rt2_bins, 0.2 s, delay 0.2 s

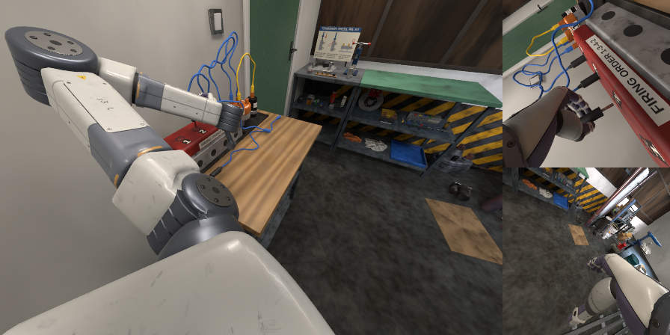R 574 -116 138, 0 0 -100, 100 0 0, 96, tips 15 -12 123, 21 106 124, 4 106 125, -13 107 122, -28 104 102. L 152 698 207, -73 66 -19, -67 -74 4, 15, tips 16 -34 124, 21 -64 126, 4 -64 126, -13 -58 122, -27 -59 109. Base. Head 64 43. Camera 86 74 483, 32 65 -69, 90 -44 0

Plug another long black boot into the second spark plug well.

0 128 128 128 128 128 128 0 128 128 128 128 128 128 128 128 128 128 128 128 128 128 128 127 129 124 128 128 128 255 128 128 128 128 128 128 128 128 128 128 128 128 128 128 128 128 128 128 128 128
